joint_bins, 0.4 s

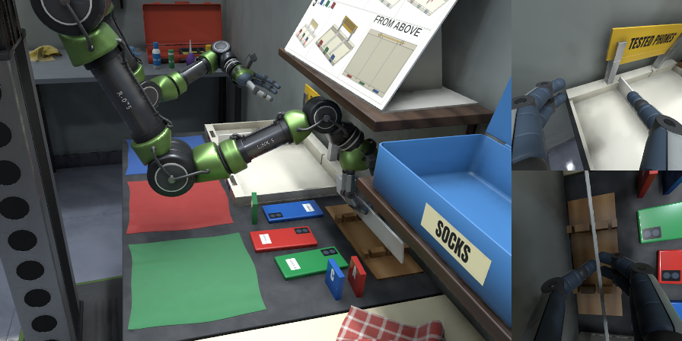R joints 8 18 98 -13 -65 168, 650 -373 88, 11 -37 -92, -99 4 -14, 0, tips 0 -7 144, 12 10 146, -12 10 146. L joints 27 16 93 74 -105 32, 645 275 144, 78 -45 -44, -50 -86 0, 89, tips 0 54 146, 12 -52 147, -12 -52 147. Torso joints 536. Base. Camera 137 -1103 625, 28 84 -47, 95 -30 3

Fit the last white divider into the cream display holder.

115 102 163 132 131 125 0 128 128 128 128 128 128 128 128 128 128 128 127 128 128 128 181 128 128 128 128 128 128 128 128 128 128 128 128 128
